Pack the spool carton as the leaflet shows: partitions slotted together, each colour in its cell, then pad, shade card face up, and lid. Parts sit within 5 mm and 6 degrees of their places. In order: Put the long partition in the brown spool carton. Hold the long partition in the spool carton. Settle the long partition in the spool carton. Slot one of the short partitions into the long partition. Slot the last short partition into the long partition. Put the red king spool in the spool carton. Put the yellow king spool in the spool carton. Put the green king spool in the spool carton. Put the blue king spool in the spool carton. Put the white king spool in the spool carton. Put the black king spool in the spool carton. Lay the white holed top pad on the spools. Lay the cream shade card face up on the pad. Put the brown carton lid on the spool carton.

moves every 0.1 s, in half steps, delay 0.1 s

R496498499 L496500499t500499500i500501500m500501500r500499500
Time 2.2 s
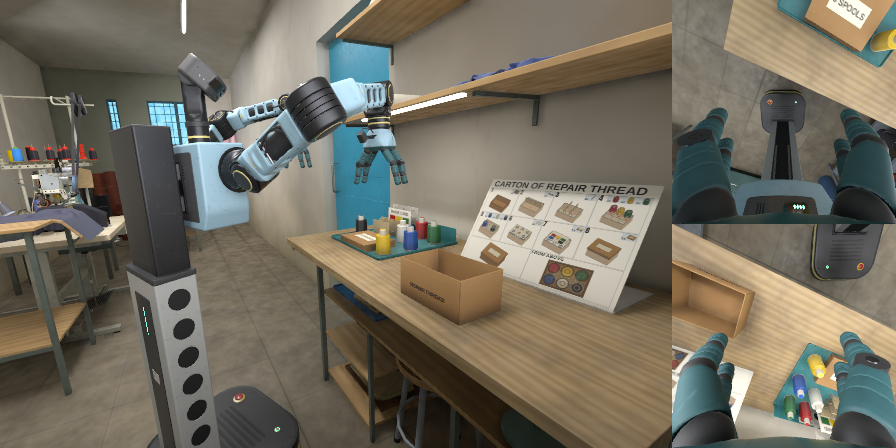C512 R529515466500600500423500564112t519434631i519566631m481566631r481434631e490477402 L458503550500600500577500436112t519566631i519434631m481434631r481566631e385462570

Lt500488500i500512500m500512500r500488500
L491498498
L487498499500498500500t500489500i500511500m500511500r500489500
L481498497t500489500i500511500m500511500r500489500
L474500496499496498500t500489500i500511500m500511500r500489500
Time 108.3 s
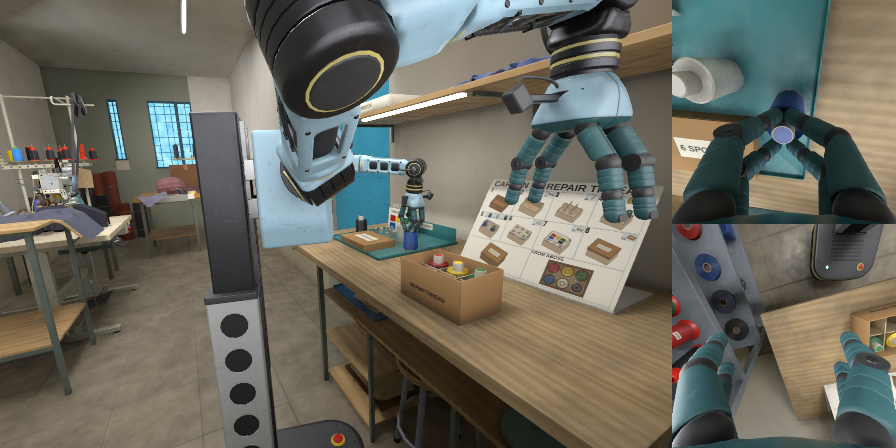C512 R567515340500600500479500598112t519434631i519566631m481566631r481434631e498477313 L566566535494599510545512411000t518507631i519492631m481491631r481509631e497503554

Lt501500500m500504500
Lt500494497i500508496m500506497r500494497
Lt500487494i500519490m500517491r500483491
Lt500480489i500528482m500526483r500474483
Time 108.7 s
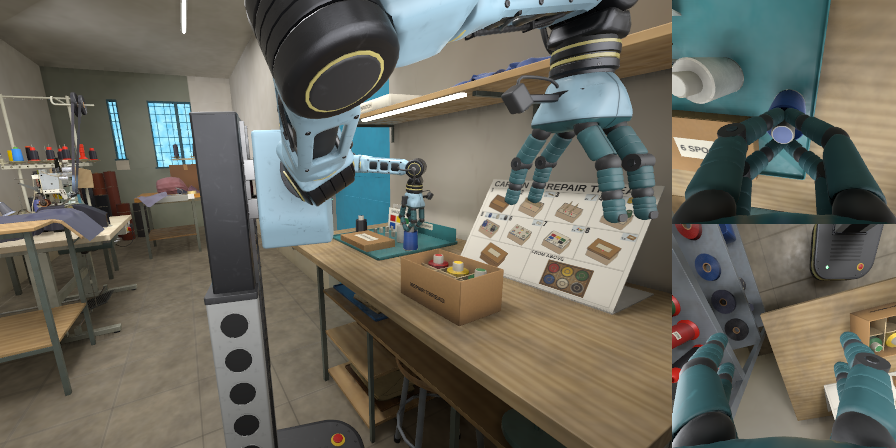C512 R567515340500600500479500598112t519434631i519566631m481566631r481434631e498477313 L566565535494599510545512411000t519507631i519493632m481493631r481507631e497503554

Lt500480489i500528482m500526483r500474483
Li500529481m500526483r500474483
hold
hold
hold
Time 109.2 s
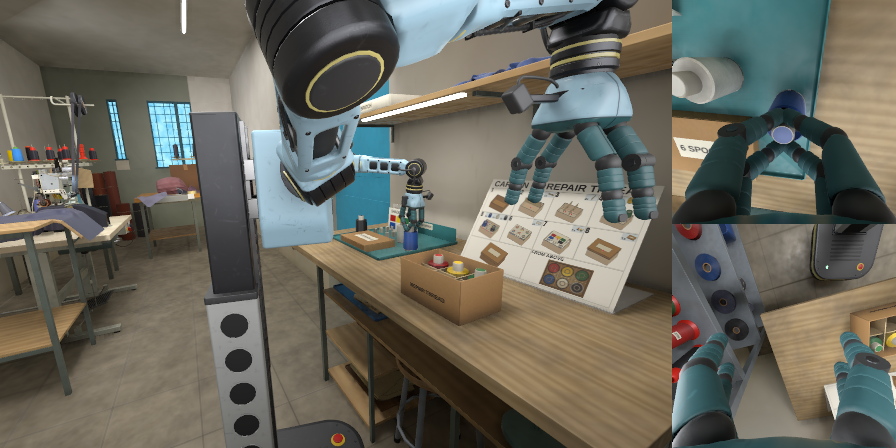C512 R567515340500600500479500598112t519434631i519566631m481566631r481434631e498478313 L566566535494599510545512411000t519504630i519494631m481495630r481505630e497503554

hold
L498496499
L498490499
L497480497
L496456485
L494432469e503474497
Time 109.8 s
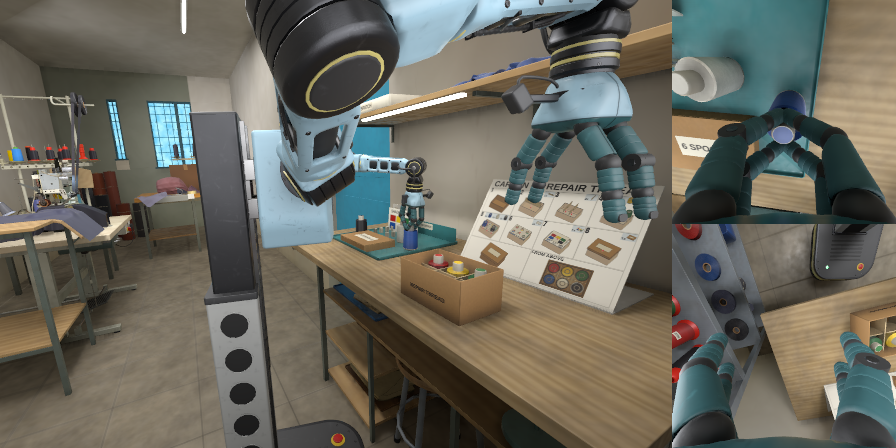C512 R567515340500600500479500598112t519434631i519566631m481566631r481434631e498477313 L566564534494599510545512411000t519504630i519494631m481495630r481505630e497502554

L490408445t500480488i500530479m500528481r500473481e509466494
L484394425t500478486i500533476m500531478r500470478e519458487
L482394410t500476484i500536472m500533475r500467475
L482402399t500475484i500537471m500534474r500466474
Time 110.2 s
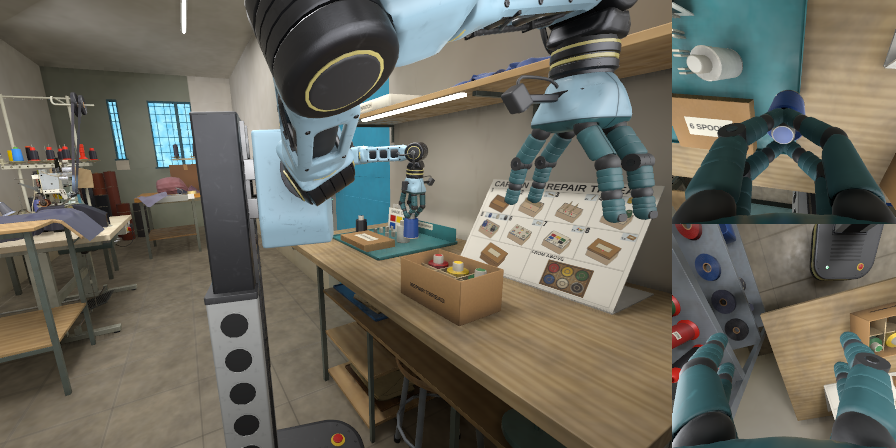C512 R567515340500600500479500598112t519434631i519566631m481566631r481434631e498477313 L564547523495599511545512411000t519504630i519494631m481495630r481505630e499496552

L480430383
L477458372t500476484
L473480360
L474492354
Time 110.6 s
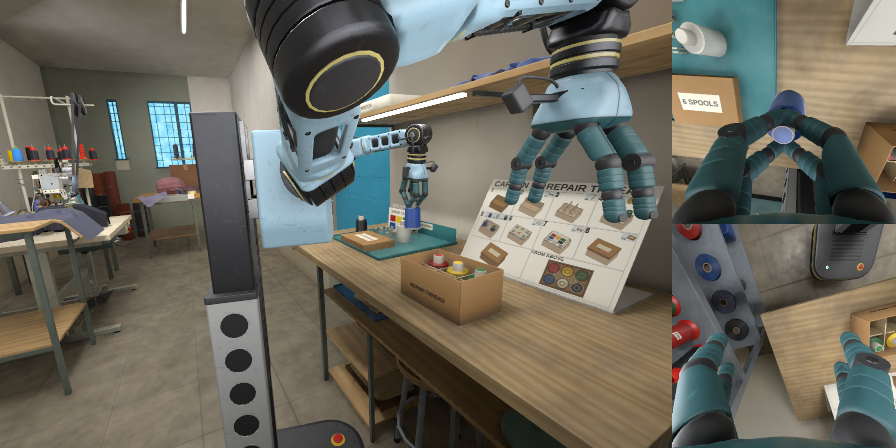C512 R567515340500600500479500598112t519434631i519566631m481566631r481434631e498478313 L561538503495599511545512411000t519504630i519494631m481495630r481504630e506492547

L473498352e569482438
L471502350e568480430
L471502350
L471502350
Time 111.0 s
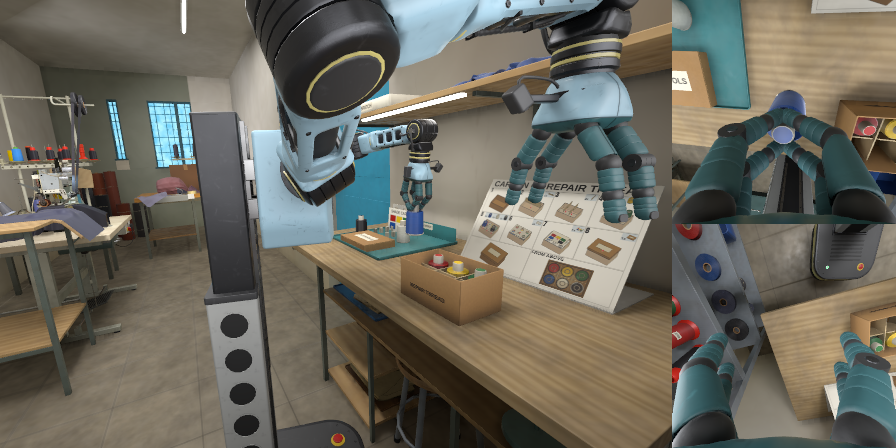C512 R567515340500600500479500598112t519434631i519566631m481566631r481434631e498478313 L557538482495599511545513411000t519504630i519494631m481495630r481504630e515489540

L471502352
L471504352
L471504352
L471504359
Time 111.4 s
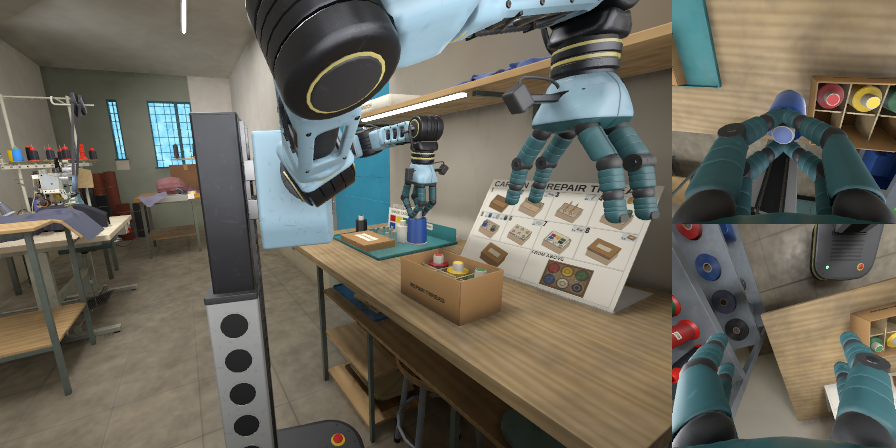C512 R567515340500600500479500598112t519434631i519566631m481566631r481434631e498478313 L553538455494599512544513411000t519504630i519494631m481495630r481504630e528487520

L475504381
L480502410
L488502447
L492500477
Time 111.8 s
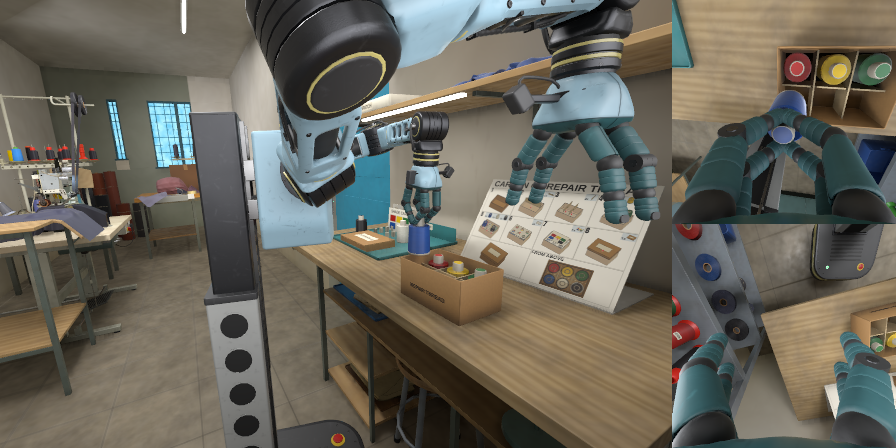C512 R567515340500600500479500598112t519434631i519566631m481566631r481434631e498478313 L549539438494599511544513411000t519504630i519494631m481495630r481504630e532486506

hold
hold
hold
hold
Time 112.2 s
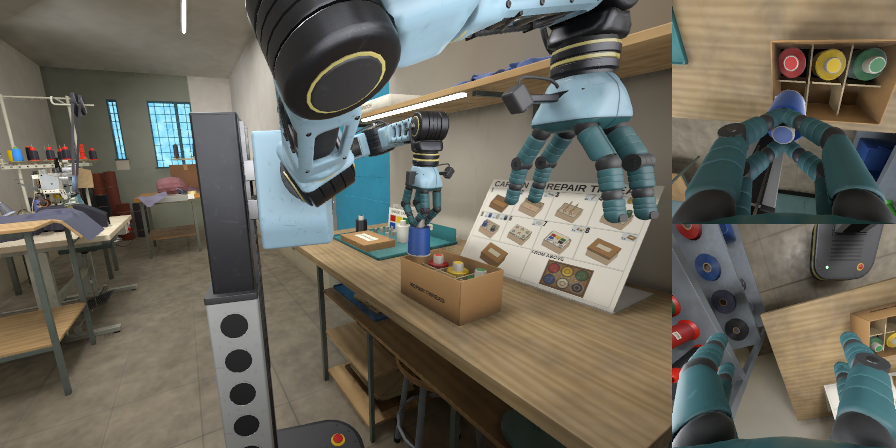C512 R567515340500600500479500598112t519434631i519566631m481566631r481434631e498478313 L549539437494599511545512411000t519504630i519494631m481495630r481504630e532486505

L498508501
L498522501
L499544502
L498562501
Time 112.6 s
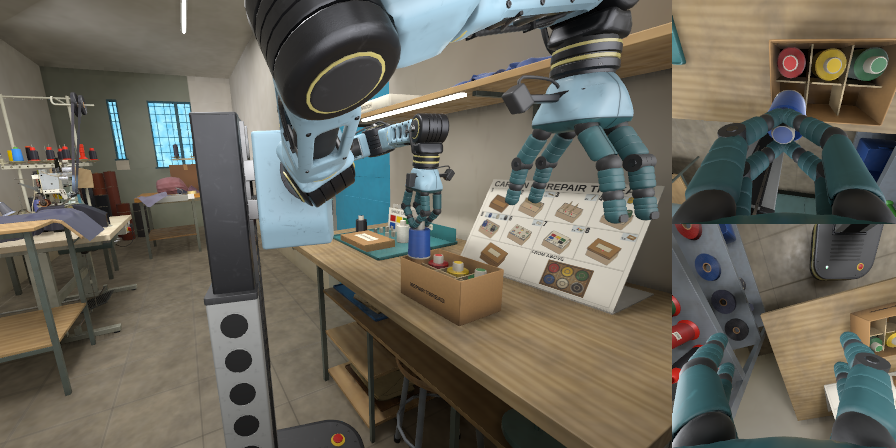C512 R567515340500600500479500598112t519434631i519566631m481566631r481434631e498478313 L549541437494599511544512411000t519504630i519494631m481495630r481504630e533487505

L497574503499500498500
L496578501
L496578501
L496574501
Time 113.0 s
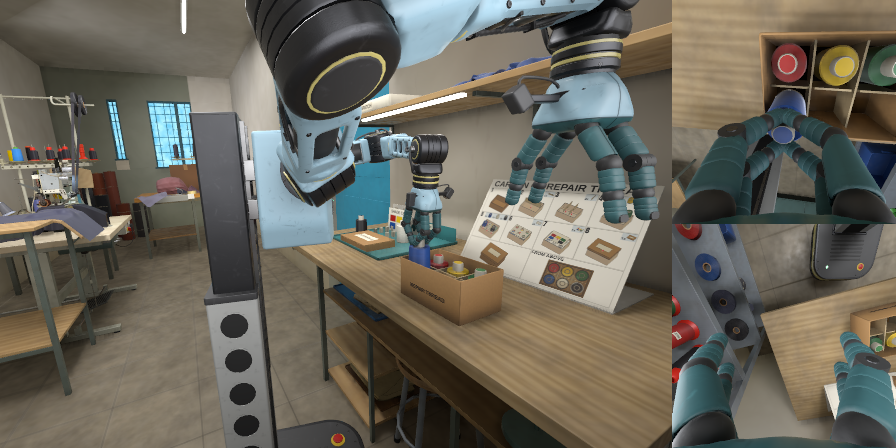C512 R567515340500600500479500598112t519434631i519566631m481566631r481434631e498478313 L549555437495599511545512411000t519504630i519494631m481495630r481504630e534493505

L498562501
L499548502
L499534502
L497520503
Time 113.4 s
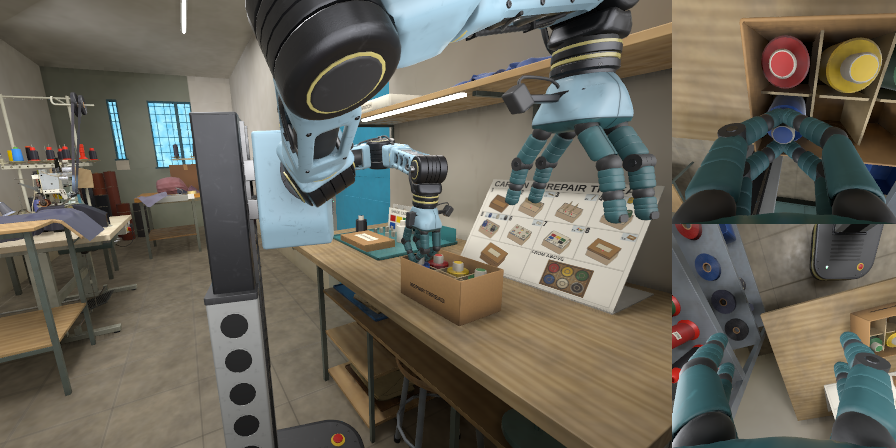C512 R567515340500600500479500598112t519434631i519566631m481566631r481434631e498478313 L549564437495599511545512411000t519504630i519494631m481495630r481504630e535497505

L496510501
Li500536471r500467474
Lt500483489i500528480m500526482r500474482
Lt500496497i500511494m500509495r500491495
L499500502t500506501i500497500m500496501r500504501
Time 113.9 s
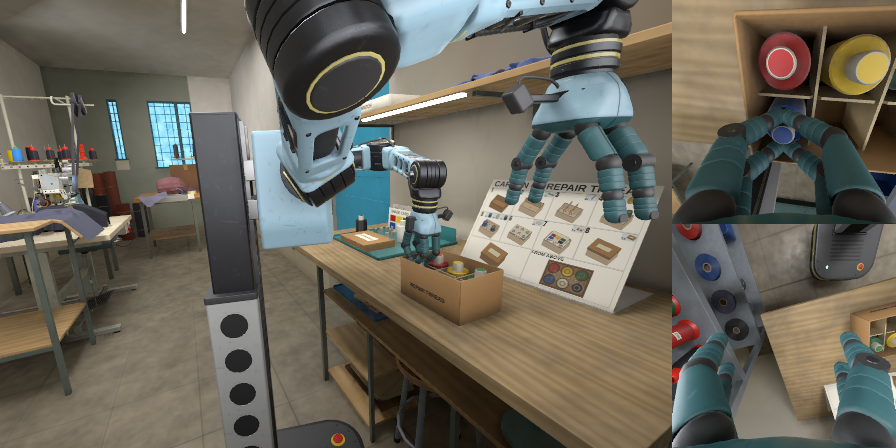C512 R567515340500600500479500598112t519434631i519566631m481566631r481434631e498478313 L549566437495599510545511411000t519504630i519494631m481495630r481505630e535498505

Lt500506501i500495500m500495501r500506501
hold
hold
hold
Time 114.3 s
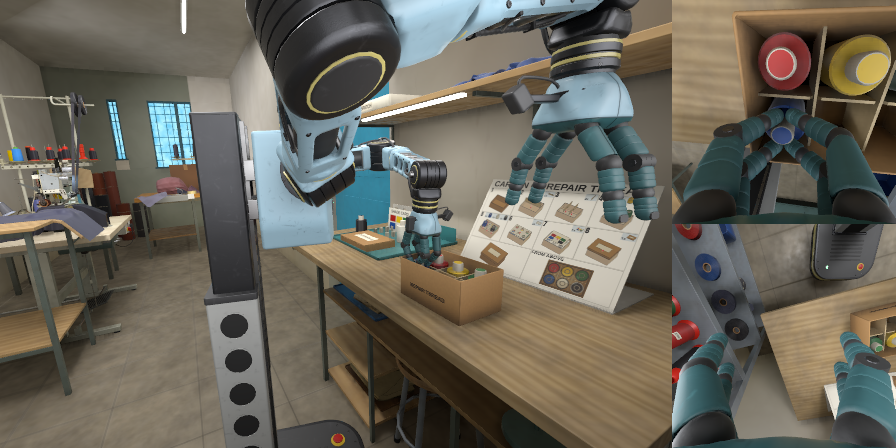C512 R567515340500600500479500598112t519434631i519566631m481566631r481434631e498478313 L549566437495599510545511411003t519510631i519491631m481491631r481509631e535498505

hold
L498492501t500502500i500498500m500498500r500502500
L497482503499502498500t500506500i500494500m500494500r500506500
L499456511
L500438525
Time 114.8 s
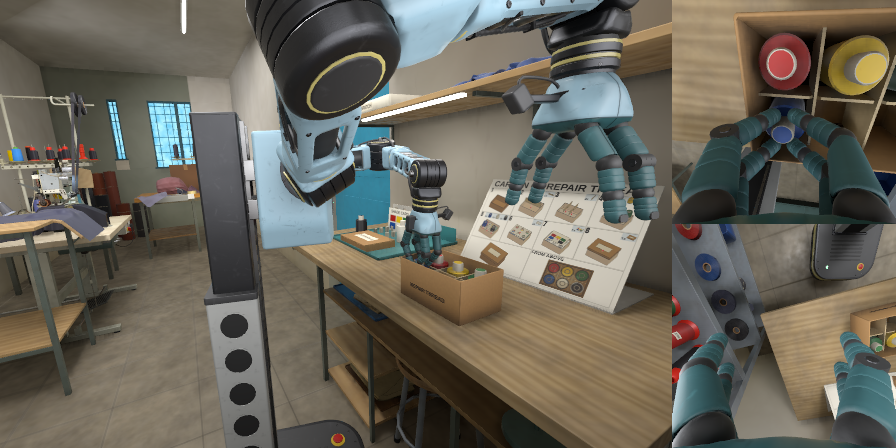C512 R567515340500600500479500598112t519434631i519566631m481566631r481434631e498478313 L549565437495599510544511411008t519512631i519488631m481488631r481512631e535498505

L506442561498500499500
L508464599e468476589
L511484629498500499500
L513494643498500499500
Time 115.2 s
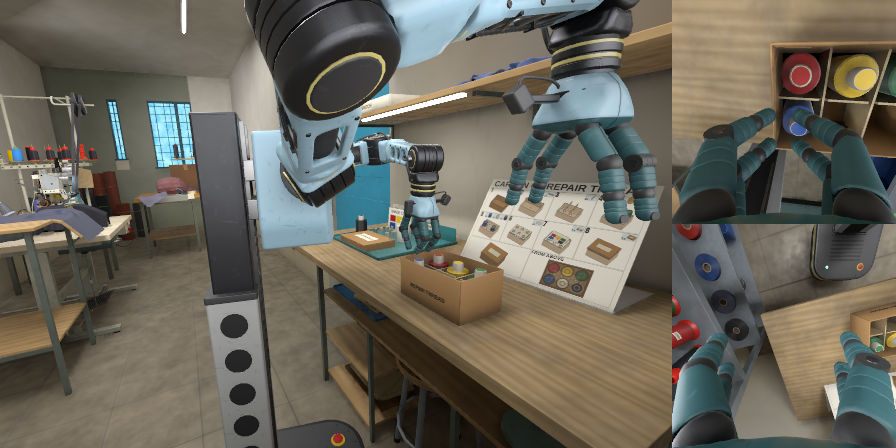C512 R567515340500600500479500598112t519434631i519566631m481566631r481434631e498478313 L551556447497600509544509411016t519516631i519484631m481484631r481516631e530493518

L514498645
L514498645498500501500
L514498645498500501500
L514498645
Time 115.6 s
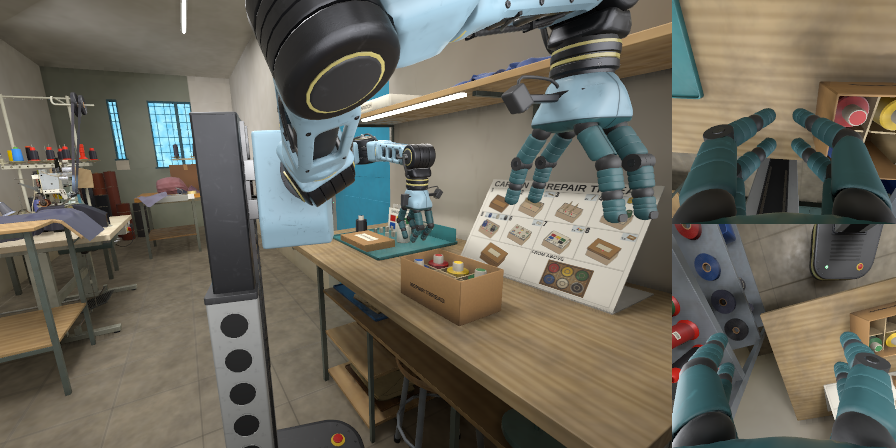C512 R567515340500600500479500598112t519434631i519566631m481566631r481434631e498478313 L553555471497600507544507411017t519516631i519484631m481484631r481516631e518494537

L514500647498500499500
L514500647
L514500647498500499500
L514498645e423506547
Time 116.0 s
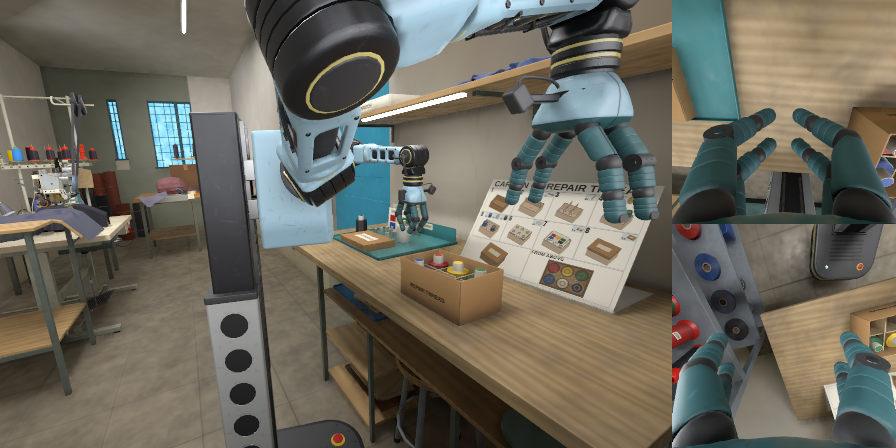C512 R567515340500600500479500598112t519434631i519566631m481566631r481434631e498478313 L556555494498600505544505410017t519516631i519484631m481484631r481516631e504496549

L514500641499500498500
L513500637499500498500
L514502631499500498500
L512502625498500499500
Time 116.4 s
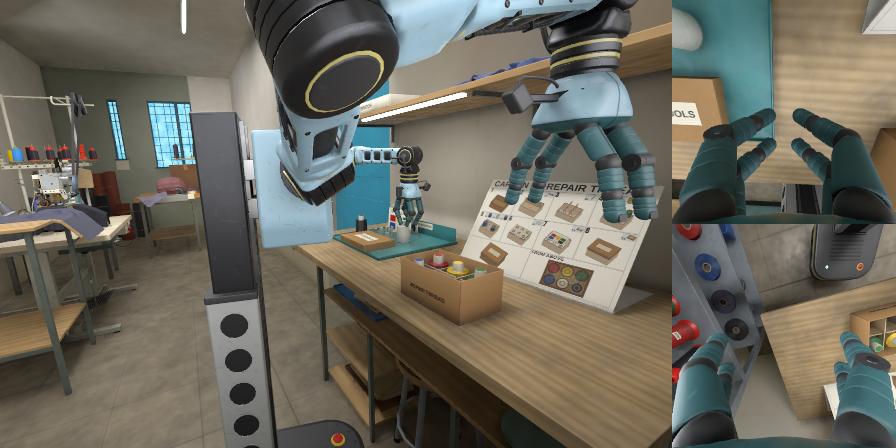C512 R567515340500600500479500598112t519434631i519566631m481566631r481434631e498478313 L559555517499600503544503410017t519516631i519484631m481484631r481516631e493498555

L512504617
L510504609499498498500
L509504603499498498500
L509506597
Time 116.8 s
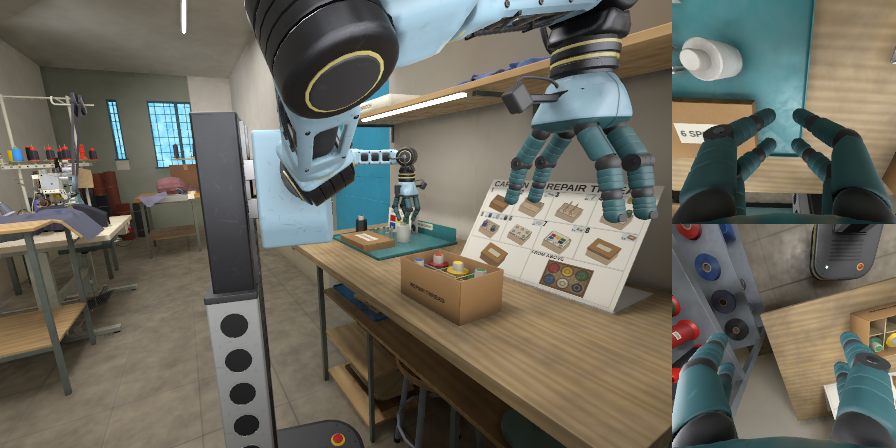C512 R567515340500600500479500598112t519434631i519566631m481566631r481434631e498478313 L562556536499600501545502411017t519516631i519484631m481484631r481516631e488499557

L508506593499500498500
L509508589
L508508587499500498500
L507506583
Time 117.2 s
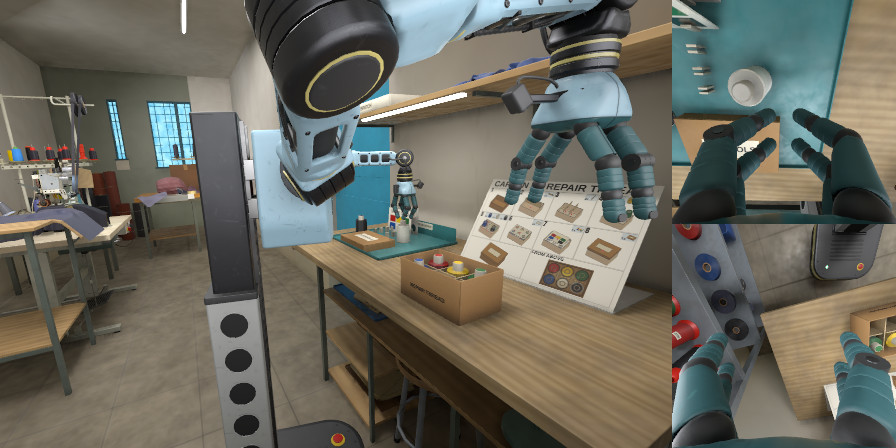C512 R567515340500600500479500598112t519434631i519566631m481566631r481434631e498478313 L563557552500600500545500411017t519516631i519484631m481484631r481516631e487500557

L506506569499500498500e510498497
L503504551e510496497
L501502529
hold
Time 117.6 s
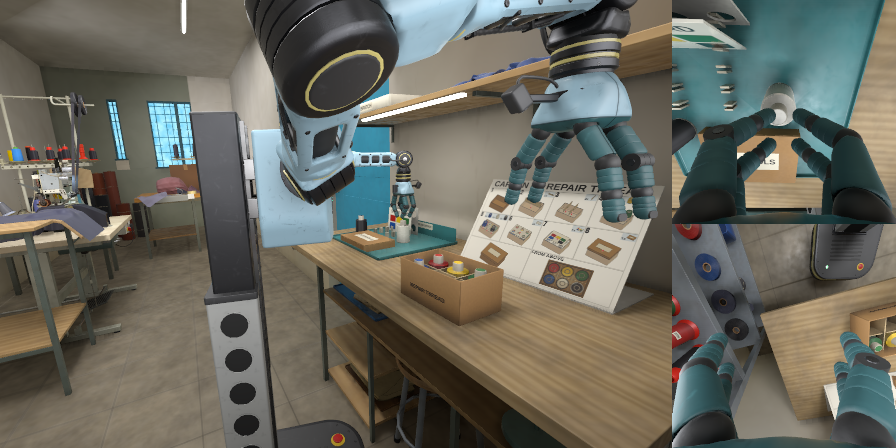C512 R567515340500600500479500598112t519434631i519566631m481566631r481434631e498477313 L565558563500600499545499411017t519516631i519484631m481484631r481516631e488500557

hold
hold
L500504500
L500512500
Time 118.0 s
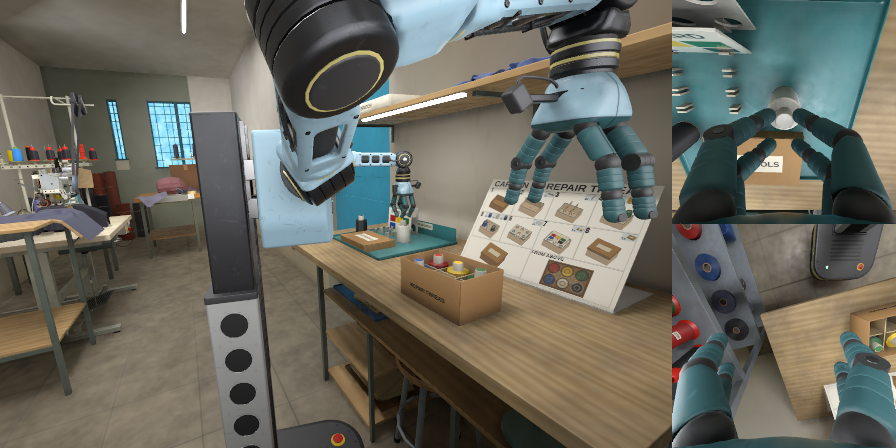C512 R567515340500600500479500598112t519434631i519566631m481566631r481434631e498477313 L565558564500600500545500411017t519516631i519484631m481484631r481516631e488500557

L499524498
L498534499502500499500
L498534499
L498526499
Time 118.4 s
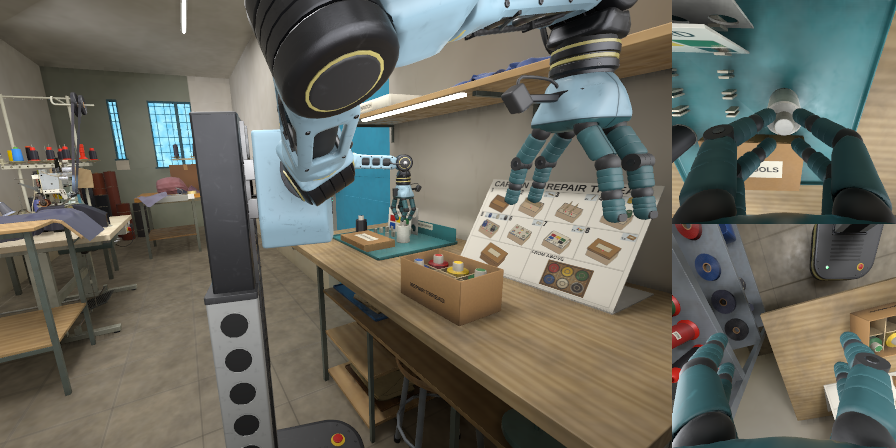C512 R567515340500600500479500598112t519434631i519566631m481566631r481434631e498477313 L565563564500600500545500411017t519516631i519484631m481484631r481516631e489501557

L498514499
hold
L498502501
Lt500495500i500504500m500505500r500495500
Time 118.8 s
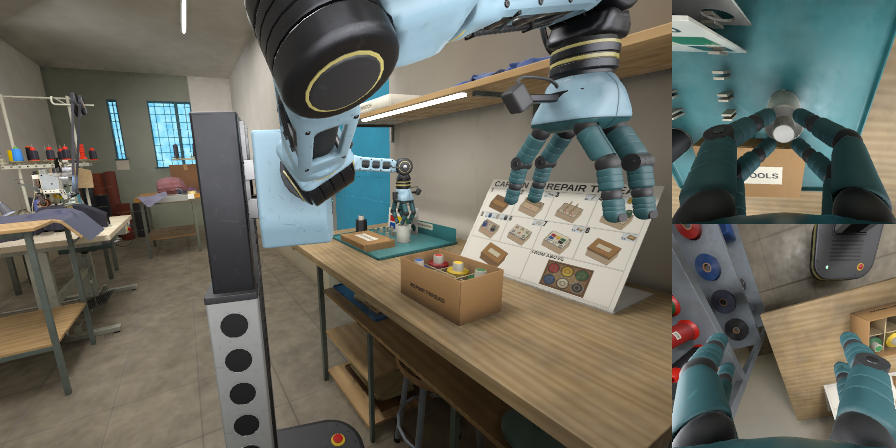C512 R567515340500600500479500598112t519434631i519566631m481566631r481434631e498477313 L565565563500600501545500411017t519516631i519484631m481484631r481516631e489502557

hold
Li500504500
Lt500495500i500505500m500505500r500495500
Lt500495500m500505500r500495500
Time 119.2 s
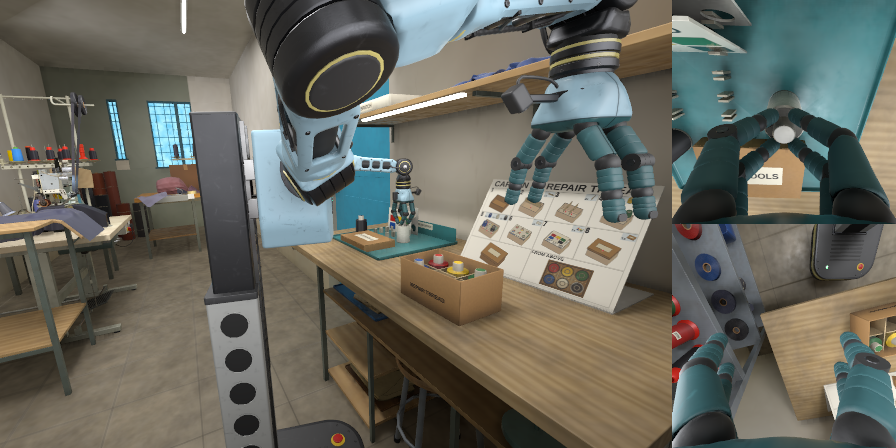C512 R567515340500600500479500598112t519434631i519566631m481566631r481434631e498477313 L565565564500600501545500411008t519512631i519487631m481488631r481512631e489502557

Lt500495500i500504500m500505500r500495500
Lt500495500i500505500m500505500r500495500
Lm500504500r500496500
Li500505500
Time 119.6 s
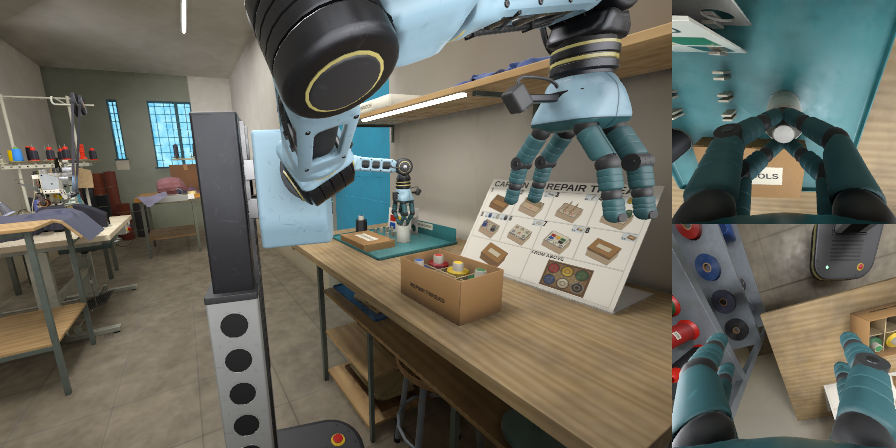C512 R567515340500600500479500598112t519434631i519566631m481566631r481434631e498477313 L565565563500600501545500411000t519506631i519492631m481493631r481507631e489502557

Lt500492496i500512494m500513494r500487494
Lt500484492i500522488m500523487r500477487
Lt500480488i500528481m500529481r500471481
Li500527482
hold
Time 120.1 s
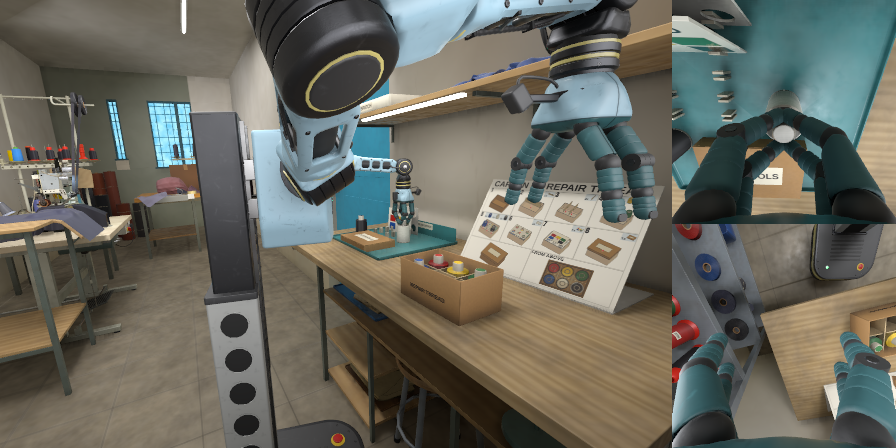C512 R567515340500600500479500598112t519434631i519566631m481566631r481434631e498477313 L565565564500600501545500411000t519504631i519494631m481495631r481505631e489502557

L498496499
L498492499
L499484496
L499468488
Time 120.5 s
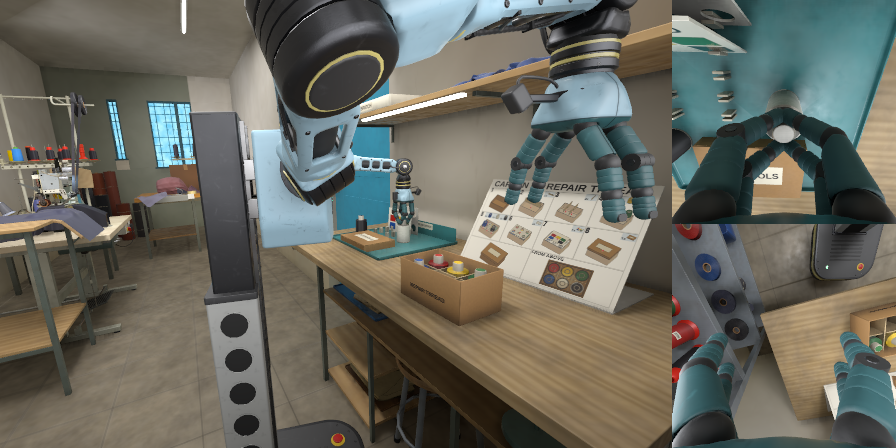C512 R567515340500600500479500598112t519434631i519566631m481566631r481434631e498477313 L565565563500600501545500411000t519504630i519494631m481495631r481505631e489502557

L497450474
L494430446
L494416421t500480487i500530479m500531478r500469478
L493408403t500478486i500533476m500534475r500466475
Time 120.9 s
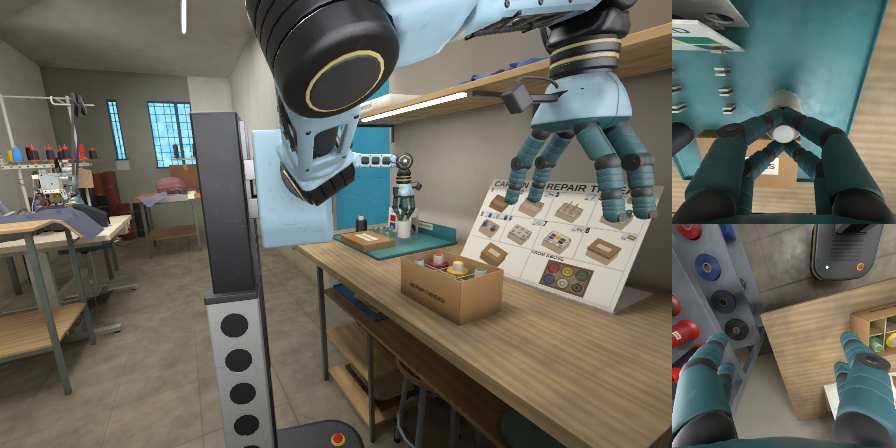C512 R567515340500600500479500598112t519434631i519566631m481566631r481434631e498477313 L565558560501600501545500411000t519504630i519494631m481495631r481505631e488500557

L492406392t499475484i500536472m500536471r500464471
L493418386e520470491
L491432380e527468487
L491456372t500476484
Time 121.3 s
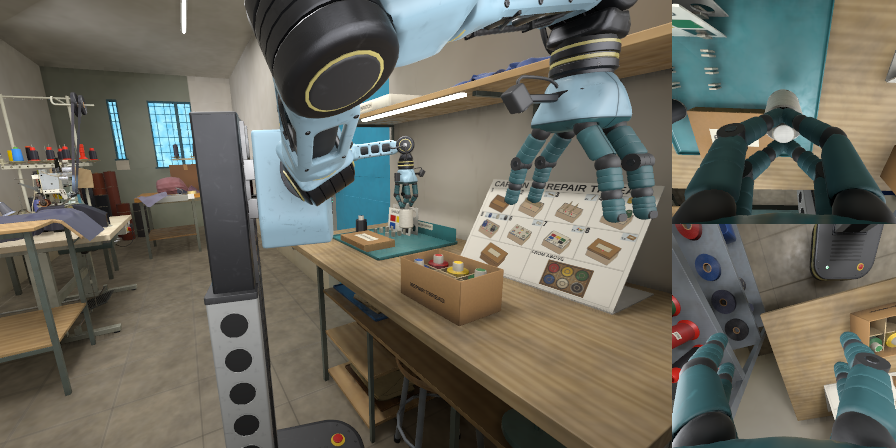C512 R567515340500600500479500598112t519434631i519566631m481566631r481434631e498477313 L564543543501600501545500411000t519503630i519494631m481495631r481505631e488496557

L489474364
L489488358
L491494357
L491498356
